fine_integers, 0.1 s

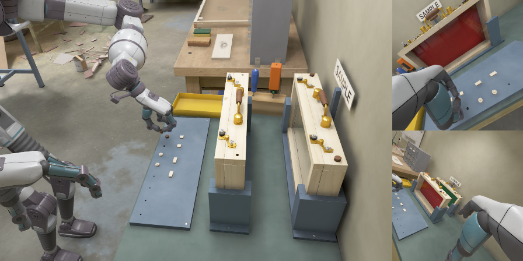R 620 -515 347, 25 15 -96, 84 46 29, 119, tips 21 -14 152, 30 130 154, 6 130 155. L 642 44 78, 0 0 -100, -100 -1 0, 1, tips 24 -43 133, 27 -72 136, 9 -56 78. Base. Camera 954 -828 783, -16 77 -62, 99 15 -6
61995,-51530,34693,15082,25623,3925,11900,2131,-1358,15191,2994,12959,15360,575,13026,15451,64240,4382,7791,22260,-22142,39,69,2433,-4272,13350,2685,-7205,13574,881,-5556,7817,0,0,0

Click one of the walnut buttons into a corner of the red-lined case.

61998,-51570,34668,15084,25623,3922,11900,2124,-1353,15192,2996,12954,15362,572,13022,15453,64258,1960,12598,22237,-22143,-35,0,2470,-4759,13085,2788,-6632,13330,881,-5558,7803,-3,-3,-1
